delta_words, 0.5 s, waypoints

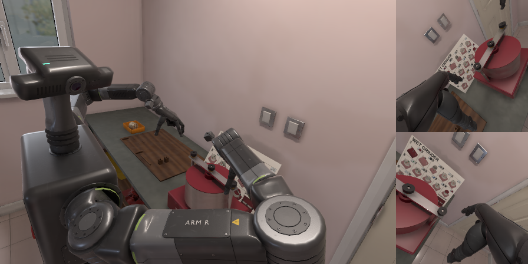R 181 473 603, 0 100 0, 80 0 60, 96, tips 15 -12 123, 24 105 125, 6 107 126, -10 40 66, -21 39 60. L -98 465 941, 0 100 0, -99 0 -15, 96, tips 15 12 123, 24 -105 125, 6 -106 125, -10 -40 66, -21 -39 59. Base. Camera 812, 4 43 90, 100 -8 0

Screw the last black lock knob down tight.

R right 26 up 7 near 59 ccw 29t501500500i500501499m500500500r500500500l500500500 L up 1 near 1t500500501i500499500m500500500r500500500l500500499 B500500500
